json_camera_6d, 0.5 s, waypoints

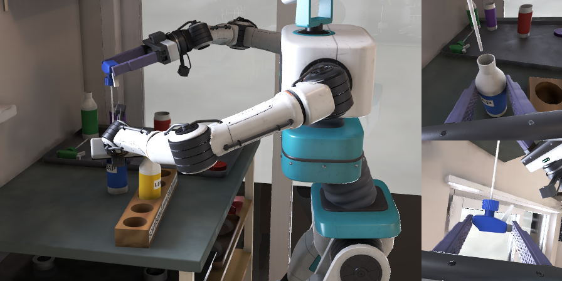R -255 -189 1698, -87 36 -33, 44 28 -85, 78. L -256 53 1788, -16 24 96, 98 -6 17, 52. Base. Camera 701, 0 -95 -31
{"right": {"position": [-0.255, -0.189, 1.698], "rotation": [0.218, 0.889, 0.404, 0.443, 0.278, -0.852], "gripper": 0.078}, "left": {"position": [-0.256, 0.053, 1.788], "rotation": [-0.095, -0.969, 0.226, 0.983, -0.056, 0.174], "gripper": 0.052}, "base": [0.000, 0.000, 0.000]}

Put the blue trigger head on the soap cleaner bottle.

{"right": {"position": [-0.253, -0.095, 1.728], "rotation": [0.222, 0.885, 0.409, 0.443, 0.282, -0.851], "gripper": 0.066}, "left": {"position": [-0.256, 0.053, 1.789], "rotation": [-0.095, -0.969, 0.229, 0.983, -0.055, 0.174], "gripper": 0.040}, "base": [0.000, 0.000, 0.000]}
